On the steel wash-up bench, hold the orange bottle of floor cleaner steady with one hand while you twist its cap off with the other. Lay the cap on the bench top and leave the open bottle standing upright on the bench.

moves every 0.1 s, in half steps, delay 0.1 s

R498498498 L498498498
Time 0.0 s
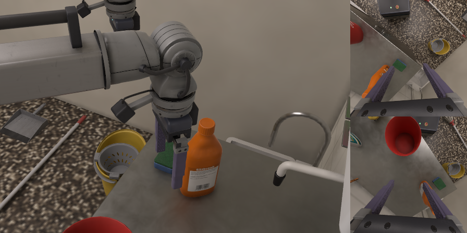C541 R504623352500600500465500594080e481561343 L474623432500600500465500594080e451561423

R503496506503494493500 L504498491501500496500
R511496514508486480496 L512496479504502487500
R516492519511480473500 L518494468507502482500
R518488519515478471494 L520492466508502480500
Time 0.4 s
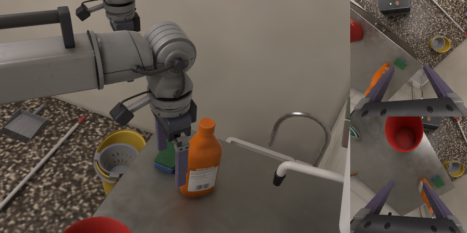C541 R506623354508600504459500591080e478561343 L476623429505600502466500594080e450561421

R518484521515478471500 L522492465506502480500
R518480521517478472496 L522490465506502480500
R517476525517478472500 L522490465506502480500
R519472523519478472500 L522488465506502480500
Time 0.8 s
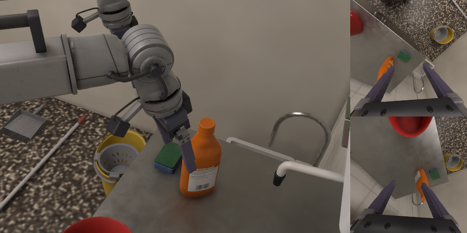C541 R510620358526595517445500584071e471561340 L481622422519598507467500594080e446561412

R517468523519478474500 L520486468506502480500
R517466523520478476496 L520484468506502480500
R515462524522480475500 L522484465506502480500
R515458524522480475500 L522482465506502480500
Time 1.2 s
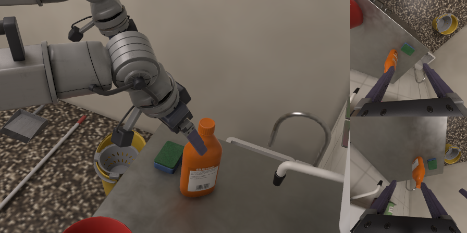C541 R514615364538586534433500574067e467561335 L486620415532594511468500595080e442561403

R513454526524478477500 L522480465506502480500
R513452526524476479496 L520478466506502480500
R513450524525478481500 L520478468506502480500
R513446524527478481500 L522476465504502481500
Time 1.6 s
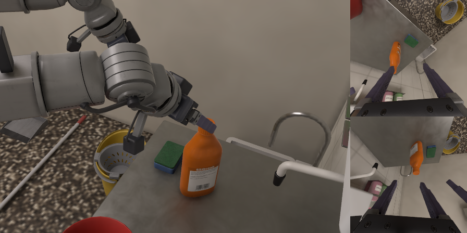C541 R517606369543572554422500563063e465561329 L491616408544588514469500595080e439561395

R511444526527478481500 L522474465504502481500
R511440524527478483496 L520474466506502480500
R509438525528478484500 L520472466506502480500
R508436523530478484500 L520470468506502480500
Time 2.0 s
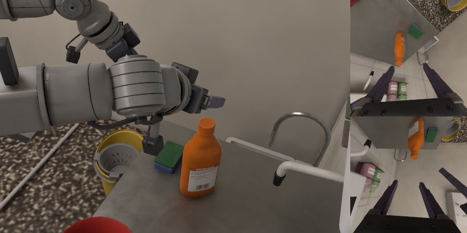C541 R520595374542555573413500550059e469561323 L495612401556581517471500596080e436561388

R508434523530478486500 L520470466506502480500
R508434523530478486496 L520468466504502481500
R508432523530478488500 L520468466504502481500
R508430523531478490500 L520466468504502481500
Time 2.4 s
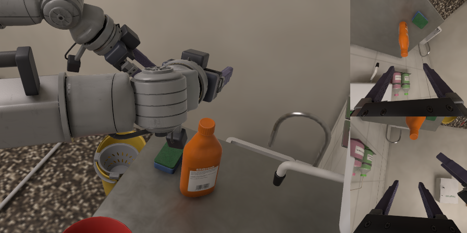C541 R522582379533534588407500536055e475561319 L500606394567572519472500596080e433561380

R505444515525484491500 L515472475505502485500
R502470508
R496488503504498499500
hold
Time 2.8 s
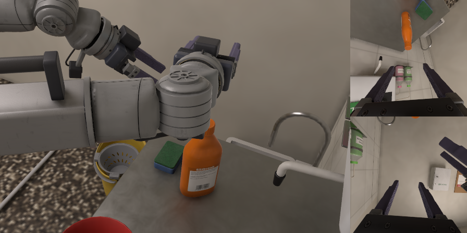C541 R523574381526521594404500527055e482561317 L503602390572566521473500596080e432561375

hold
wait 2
L496496501
R496496501
hold
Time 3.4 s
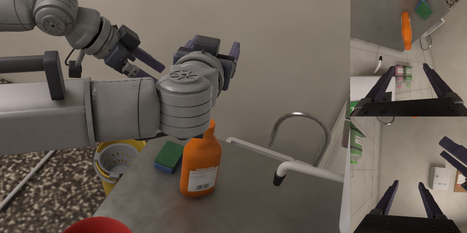C541 R523574381526521594404500527055e482561317 L503602390573566521473500596080e432561375

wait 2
R498498500 L498498500
R498504500 L498502500
R498512500e500514500 L498510500e498514502
R496522501e500526500 L498522500e498526500
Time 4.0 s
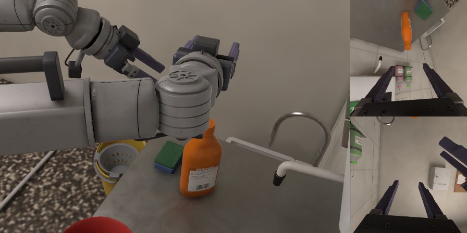C541 R523575381526521594404500527055e482561317 L503602390573566521473500596080e432561376

R498532500e500536500 L498532500e498536500
R498540500e500542500 L498542500e500542502
R498548500e502546502 L498548500e502546502
R498556500e500548502 L498556500e505548503
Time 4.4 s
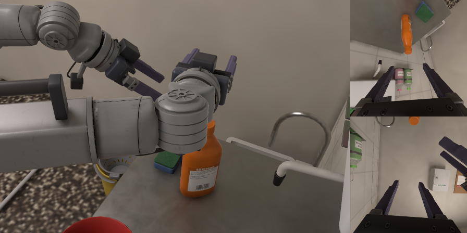C541 R523582381526521594404500527055e482567318 L502610390572566521473500596080e432567376

R498554500e500546502 L498554500500500498500e504546501
R498552500e500546502 L498552500e502546502
R498548500e500546500 L498550500e500546500
R498550500e500546500 L498550500e502546500
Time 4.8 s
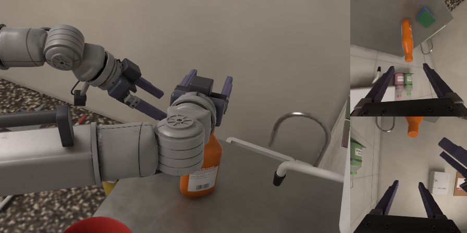C541 R523593381526522594404500527055e482577318 L502621390572567520473500596080e433577376

R498548500e500546500 L498550500e502546500
R498548500e500546500 L498550500e502546500
R498548500e500546500 L498550500e500546500
R498548500e500546500 L498550500e500546500
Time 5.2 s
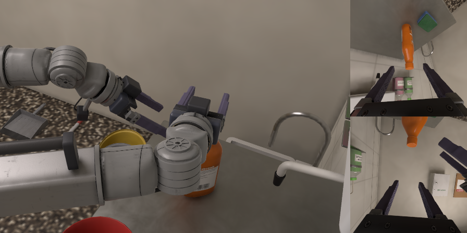C541 R523602381526522594404500527055e482587318 L502629390572567520473500596080e433587376

R498548500e500546500 L498550500e502546500
R496548501e500546500 L498550500e500546500
R496550501e500546500 L498552498e502546500
R498548500e500546500 L498550498e502546500
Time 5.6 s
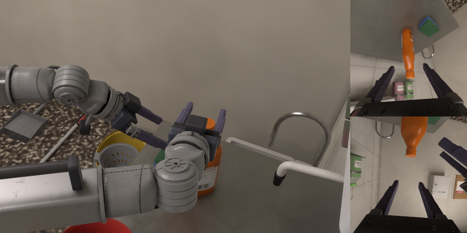C541 R523613381526522594404500527055e482597318 L502641390572567520473500596080e433597376

R498550500e502546500 L498550500e502546500
R498550500e502546500 L498552500e502546502
R498548500e500546500 L498550500e502546500
R498548500e502546500 L498550500e500546500
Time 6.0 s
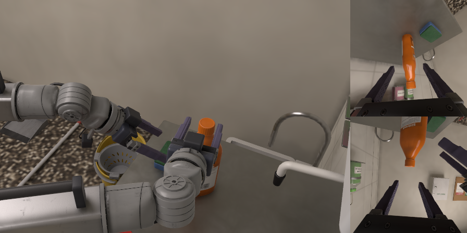C541 R523623381526522594404500527055e482607318 L502651390571567520473500596080e433607376

R498548498e502546500 L498550500e502546500
R498548498e502546500 L498550500e502546500
R498544500e502546500 L498544500e500546500
R498536500e502546500 L498538500e496546499
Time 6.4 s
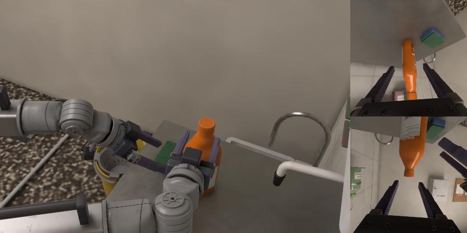C541 R523633381526522594404500527055e482617318 L502661390572567520473500596080e432617376

R498526500e502534500 L498526500e496534499
R498514500e502518500 L498514500e500518500
R498502500
hold
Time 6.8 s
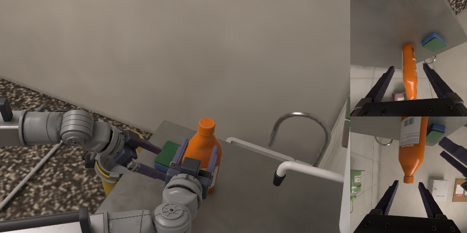C541 R523638381526521594404500527055e482625318 L502666390573565520473500596080e432625376

hold
hold
L539498511
L578498522
L592498525
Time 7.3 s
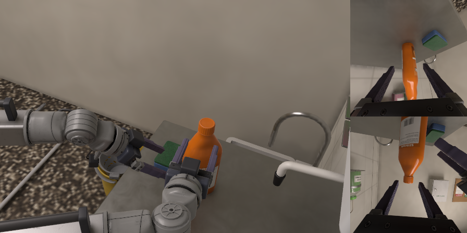C541 R522638381526521594404500527055e482625318 L507666392573565520473500596080e434625376

R500498500500498500500 L578498522
L560496517
L547496513
L526496507
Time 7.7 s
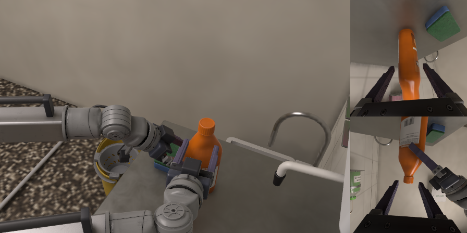C541 R523638381525521595403500526055e482625317 L523666396573566520473500596080e451625381

L509496504
hold
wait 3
L498498500500500500460
L498498498500500500460
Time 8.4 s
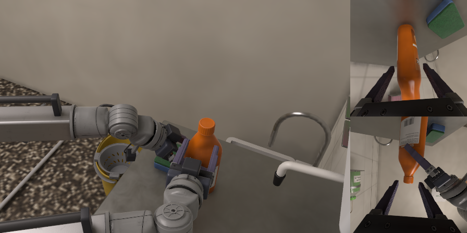C541 R523638381525521595403500526055e482625317 L525666397573565520473500596080e455625381

L498498498500500500460
L498496500500500500460
L498496500500500500460
L498496500500500500490
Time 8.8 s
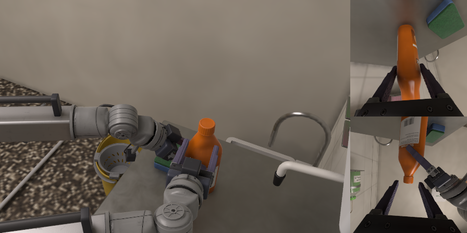C541 R523638381525521595403500526055e482625317 L525666397573566520473500596061e455625381

L498496500500502500490
R496496503500502500500 L498496500500516500490
R496496503500506500500 L498496502500530500500
R493498507500510500500 L496498503500538500500
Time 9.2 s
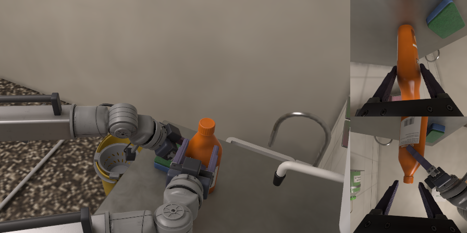C541 R523638381526521594404500526055e482625318 L525666397573566517477500597060e454625383

R494498509500514500500 L498498502500538500500
R492498512500518500500 L498498502500538500500
R492498514500522498500 L498498502500538500500
R492498520500528498500 L498498502500538500500
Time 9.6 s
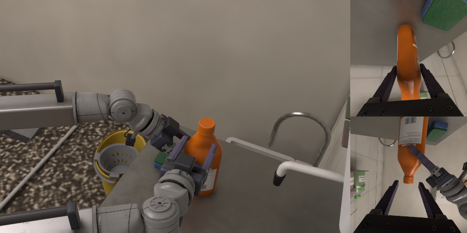C541 R522638383534521592406500535055e476625320 L525666397575566497504500600060e453625395

R494498522500532500500 L498498502500538500500
R494496524500534500500 L500496502500536500500
R498496521500534500500 L500496500500532500500
R498498521500532500500 L500496500500528500500
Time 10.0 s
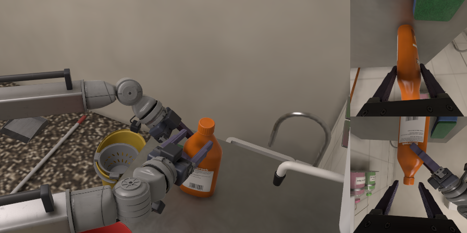C541 R521638388553521582416500554055e464625329 L525666398572566477530500595060e456625406

R500498518500532500500 L498496500500524500500
R503496516500532500500 L498496500500522500500
R505496515500532500500 L498496500500522500500
R505496515500528500500 L498496500500520500500
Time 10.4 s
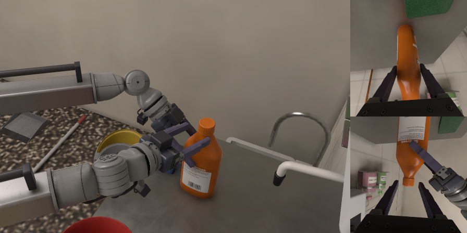C541 R521638391568521570428500570055e454625339 L525666398567565466545500589060e459625413

R505496513500526500500 L498496500500516500500
R506496509500524500500 L498496500500514500500
R503496507500520500500 L498496500500512500500
R503498507500518500500 L498496500500512500500
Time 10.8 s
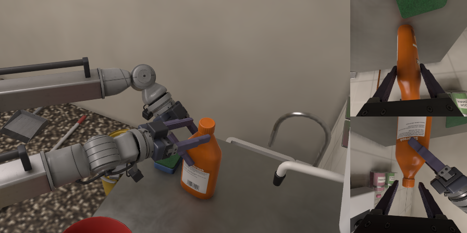C541 R523638395582521554445500584055e449625349 L525666398562565456558500582060e463625418

R505498505500520500500 L500496498500512500500
R507496505500520500500 L498496498500510500500
R509496502500520500500 L498496500500510500500
R509496502500522500500 L498496500500512500500
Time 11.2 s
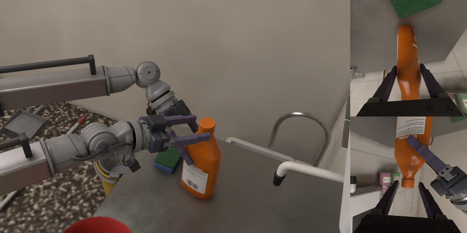C541 R524638396588521542457500590055e447625357 L526666398558565452564500577060e465625421

R509496504500524500500 L498496500500512500500
R511496502500524500500 L498496500500512500500
R511496502502524500500 L498496500500512500500
R508494500502522500500 L498496498500512500500
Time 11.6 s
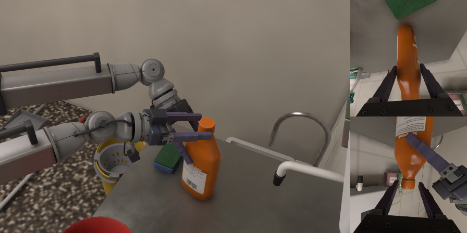C541 R527638397594521528471500596055e447625366 L526666399554565447570500571060e468625423

R508494500500522498500 L498496498500510500500
R508496498500520498500 L500496498500510500500
R506496499500516500500 L500496498500508500500
hold
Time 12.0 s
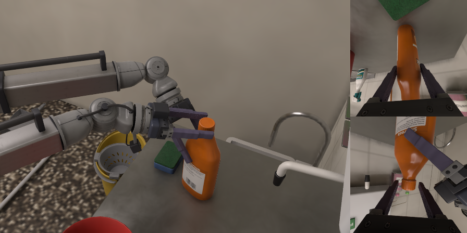C541 R529638398597521514486500599055e448625374 L526666399550565443575500566060e471625426

R500498498
hold
L498496498
hold
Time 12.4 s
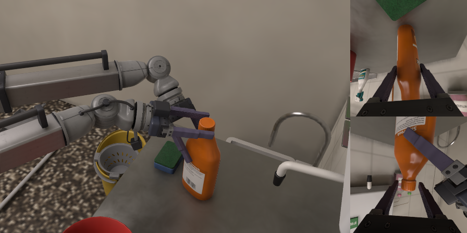C541 R529638398597521510490500599055e448625376 L526666399549565442576500564060e472625426

R498496498
L497496496
R497496496
L497496494
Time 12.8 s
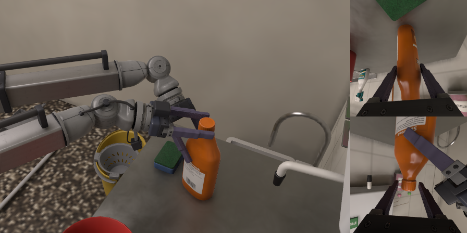C541 R529638398597521510490500599055e448625376 L526666399549565442576500564060e472625426

hold
hold
L499496496
R500498498500500500460
